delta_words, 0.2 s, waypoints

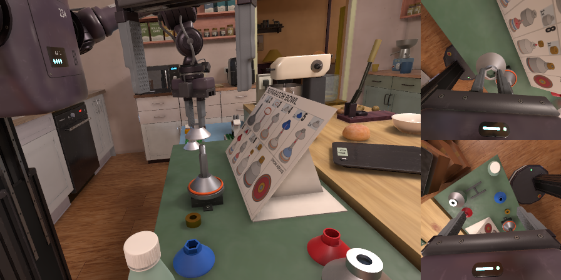R -25 20 264, 0 100 0, -94 0 34, 110. L -51 166 659, 0 100 0, 87 0 -50, 24. Base. Camera 1179, -2 32 95, 100 7 0

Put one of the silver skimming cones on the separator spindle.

R right 0 tipaway 0 L right 6 up 33 near 44 ccw 1 close 6 B500500500
